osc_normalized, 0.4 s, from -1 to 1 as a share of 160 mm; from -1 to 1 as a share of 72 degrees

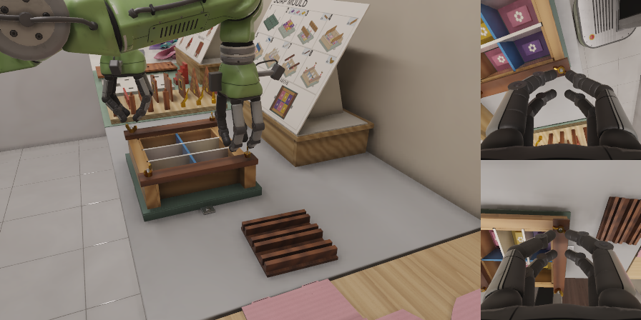R 590 -110 119, 0 0 -100, 6 -100 0, 13, tips 19 -15 147, 18 14 147, -18 14 146, -18 -14 146. L 420 127 119, 0 0 -100, -95 31 0, 12, tips 18 14 147, 18 -14 146, -18 -14 147, -18 14 147. Base. Camera 351 -714 407, 33 83 -45, 93 -37 -1

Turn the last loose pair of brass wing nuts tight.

[0.017, -0.040, -0.062, 0.001, 0.004, 0.275, 0.81, 0.000, 0.000, 0.000, 0.000, 0.000, 0.000, 0.000, 0.000, 0.000, 0.000, 0.000, 0.000, -0.037, 0.009, -0.065, -0.001, 0.002, 0.277, 0.81, 0.000, 0.000, 0.000, 0.000, 0.000, 0.000, 0.000, 0.000, 0.000, 0.000, 0.000, 0.000, 0.000, 0.000, 0.000]
